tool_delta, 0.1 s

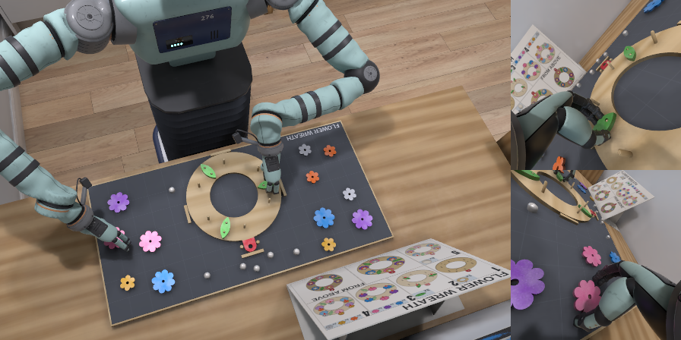R -313 1099 292, 0 100 0, 86 0 -50, 62, tips 12 2 104, 20 77 105, 5 77 105. L 87 1090 449, 0 100 0, -29 0 96, 18, tips 14 -23 104, 21 -54 105, 6 -53 105. Base. Camera 1128, 4 91 41, 100 -5 0

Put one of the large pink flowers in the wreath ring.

R501500501500500500501t500500500i500500500m500500500 L500500500500500500486t501485496i499507498m499508497 B500500500
